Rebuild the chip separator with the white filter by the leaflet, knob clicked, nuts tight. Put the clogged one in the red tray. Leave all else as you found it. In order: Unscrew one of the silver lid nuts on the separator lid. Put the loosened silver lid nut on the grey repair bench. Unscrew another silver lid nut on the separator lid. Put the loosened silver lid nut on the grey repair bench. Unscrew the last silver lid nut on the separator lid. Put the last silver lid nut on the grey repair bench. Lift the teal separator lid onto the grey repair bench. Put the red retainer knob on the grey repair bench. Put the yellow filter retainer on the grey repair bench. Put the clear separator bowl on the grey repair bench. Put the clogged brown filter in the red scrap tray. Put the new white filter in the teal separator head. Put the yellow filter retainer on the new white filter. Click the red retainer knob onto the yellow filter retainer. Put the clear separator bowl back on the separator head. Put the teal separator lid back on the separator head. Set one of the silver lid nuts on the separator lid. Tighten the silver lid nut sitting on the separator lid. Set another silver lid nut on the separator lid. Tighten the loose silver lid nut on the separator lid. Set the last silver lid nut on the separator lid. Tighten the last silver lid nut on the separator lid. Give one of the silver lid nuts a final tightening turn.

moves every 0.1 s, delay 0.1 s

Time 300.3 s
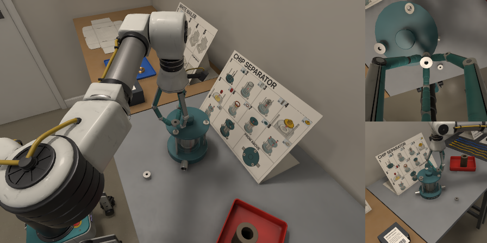C546 R487632369500600500459500409021t500483698i516509699m486509698e451571286

R498511501
R498507501
R498506501
hold
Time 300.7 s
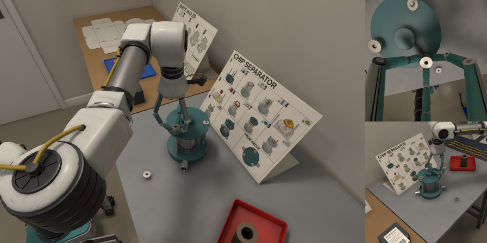C546 R487636369500600500464500407021t500483698i516509699m486509698e451572286

hold
hold
R499499500500525500500
R499499500500550500500e500499500
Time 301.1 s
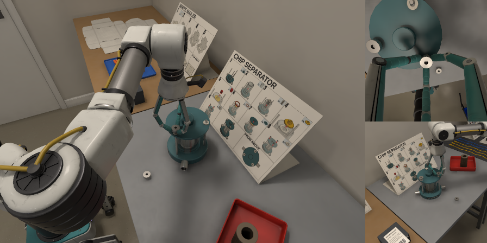C546 R487636370500600500464500407021t500483698i516509699m486508698e451573286

R499499500500570500500
R499500501500578500500e499496498
R499500500500581500500
R499499500500583500500
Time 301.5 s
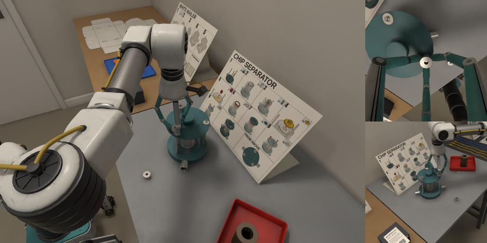C546 R487637370500600500412500453022t500483698i516508699m486509698e451572286

R499500500500583500500e500497500
R499500500500583500500
R499499500500583500500
R499499500500583500500e500495499
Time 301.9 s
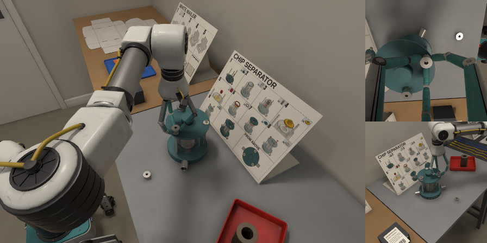C546 R487637370500600500408500539021t500483698i516508698m486509698e451571285

R499499500500583500500
R498499500500583500500
R498500500500583500500e500497500
R498500499500583500500m520486491
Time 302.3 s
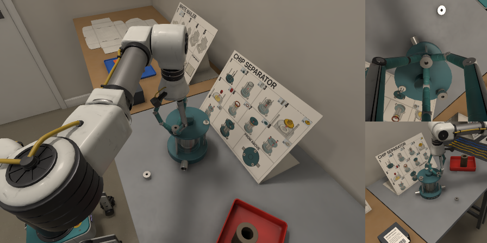C546 R488637370500600500473500596022t500483698i516509698m486509698e450569285

R498499500500583500500
R498499500500583500500e499497499
R498499500500583500500
R498499500500583500500e499495499
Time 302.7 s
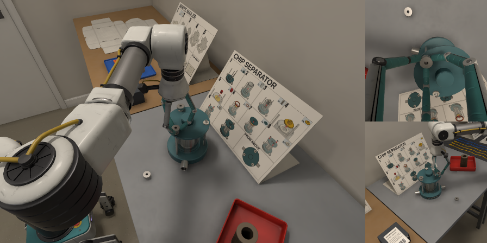C546 R488637369500600500558500582022t500483698i516509698m486509698e450568285

R498499500500583500500
R498499500500583500500
R498500500500583500500e499495499
R498500500500583500500
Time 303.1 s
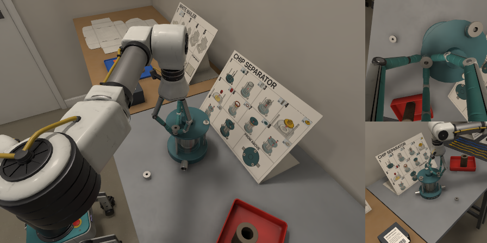C546 R487637369500600500600500506022t500483698i516509698m486509698e450567285

R498499500500583500500
R498499501500583499500e499496499
R498499501500583499500
R498499501500579500500e499494500
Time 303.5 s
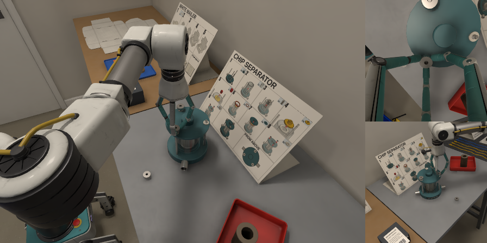C546 R487637369500600500567500426021t500482698i516508698m486508698e450565285

R498499501500558500500
R498499501500534500500
hold
hold
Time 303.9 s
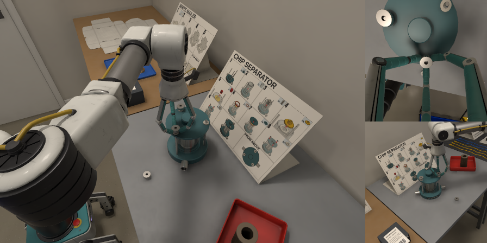C546 R487637369500600500513500401021t500482698i516508698m486508698e450564286

hold
hold
R499499500500499500500t501512496i482490493m515489494
R499499500500498500500t500504499i494497498m505496498
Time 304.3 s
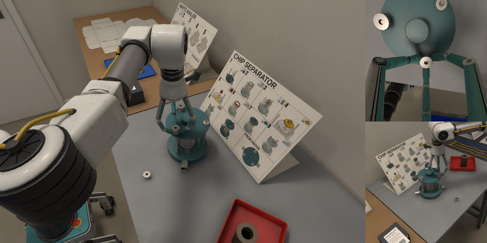C546 R487637369500600500511500401022t500482698i516509699m486508698e450563286

R499498500500497500500t500499500i501500500m499500500
R499498501500492500500t500499500i501501500m499501500
R499498501500472500500t500499500i501501500m499501500
R499498501500449500500t500498500i502501500m499501500
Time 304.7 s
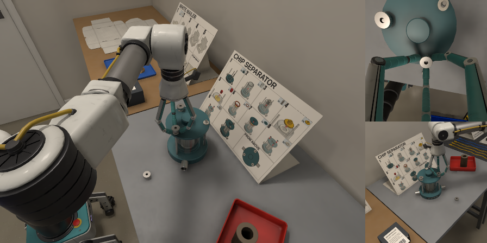C546 R487637369500600500521500402026t500480699i518510699m484509699e450564286

R499498500500431500500t500495500i504502500m495503500e501505500
R499499500500423500500i504502500m494504500
R499498500500420500500t500496501m495503501
R498498501500419500500i502501501e500505498
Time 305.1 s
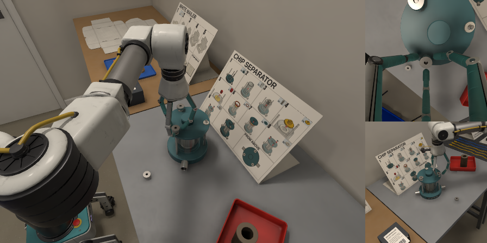C546 R487636369500600500583500444037t500475699i522512699m478513699e450566286

R498499501500418500500
R498499501500418500500
R498499500500418500500e500505498
R499499500500418500500
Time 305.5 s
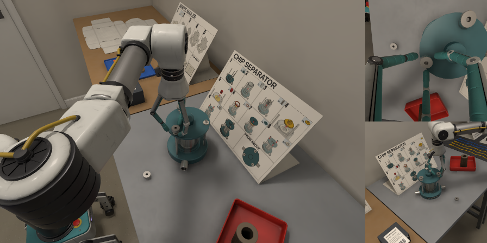C546 R487637369500600500596500529040t500474700i523513700m477514700e450567285

R499499500500418500500
R498499501500419500500e501504501
R498499501500419500500
R498498501500418500500
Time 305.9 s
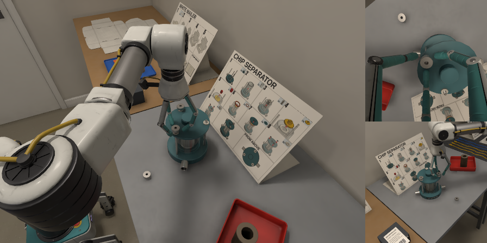C546 R487637369500600500529500596040t500474700i523513700m477514700e450568285

R498498501500418500500
R499498500500418500500e501503500
R499499500500418499500
R499499501500418499500
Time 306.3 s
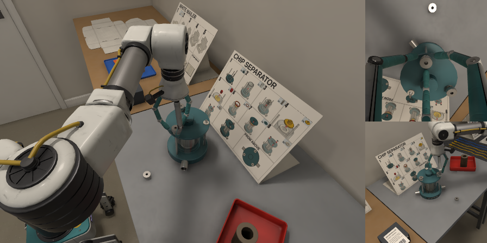C546 R487636369500600500454500589040t500474700i523513700m477514700e450570285

R498499501500418499500
R498499501500418500500e500503499
R498499501500418500500
R498498500499419500500
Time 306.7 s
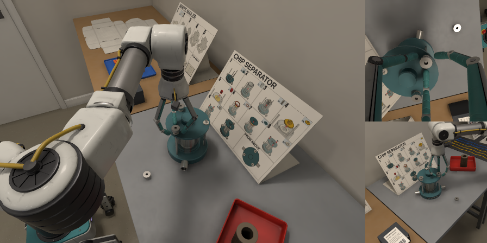C546 R487636369500600500402500520040t500474700i523513700m477514700e450571285

R498499500500419500500
R499499500500423500500e500503499
R499499501500443500500
R499498501500466499500
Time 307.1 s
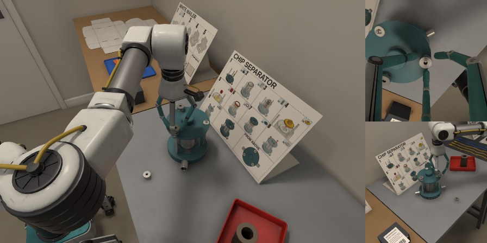C546 R487637369500600500418500443039t500474700i523513700m477514700e451572286

hold
hold
hold
hold
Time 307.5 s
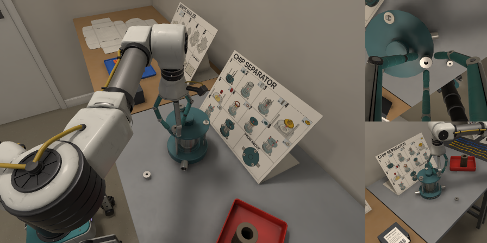C546 R487636369500600500426500432039t500474700i523513700m477514700e451572286

Rt500503500i497499500m503498500
Rt500505500i495498500m505497500
Rt500505500i495497500
Rt500505500i495497500m505497500
Rt500504499i496497499m504497499
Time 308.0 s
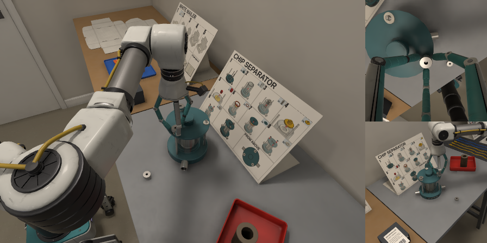C546 R487637369500600500426500432026t500480700i517510700m483510700e451572286

Rt500510497i488493496m512493496
Rt500516494i480489492m520488492
Rt500519493i476486490m524486490
R498498500500504500500i477487490
R498498500500525500500
R498498500500549500500
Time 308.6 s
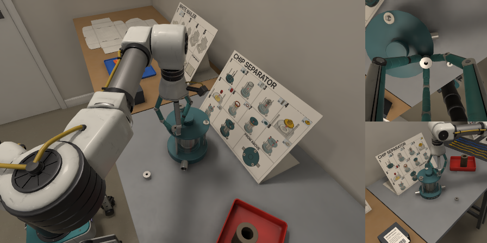C546 R487637369500600500425500434022t500483698i515508699m485509699e451572285

R498498500500568500500m523485490e500498500
R498498500500577500500
R498498500500581500500
R498498500500582500500e500497500
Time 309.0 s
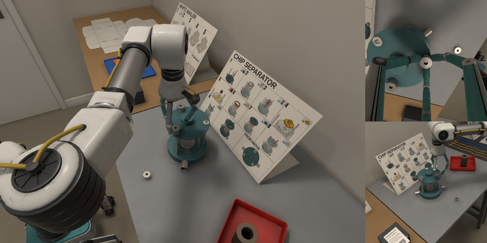C546 R487637369500600500400500497021t500483698i515508699m485510699e451571285

R498498500500583500500
R498498500500583500500
R499498501500583500500e500496500
R499498501500583500500
